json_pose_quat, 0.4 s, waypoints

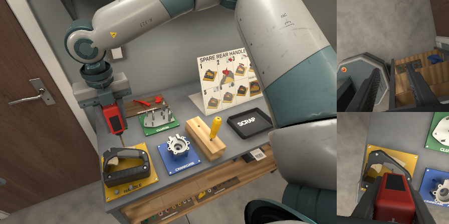R 494 -12 219, 0 -1 -100, 5 -100 1, 42. L 440 327 164, 0 0 -100, 99 -16 0, 51. Base. Head -24 44. Camera 130 -31 595, 65 -29 -70, -41 -91 0
{"right": {"position": [0.494, -0.012, 0.219], "rotation": [0.003, 1.000, 0.026, -0.001], "gripper": 0.042}, "left": {"position": [0.440, 0.327, 0.164], "rotation": [0.000, 0.760, 0.650, 0.000], "gripper": 0.051}, "base": [0.000, 0.000, 0.000], "head": [-0.418, 0.769]}

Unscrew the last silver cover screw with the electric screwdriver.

{"right": {"position": [0.463, -0.072, 0.208], "rotation": [0.004, 1.000, 0.026, -0.005], "gripper": 0.032}, "left": {"position": [0.441, 0.327, 0.164]}}
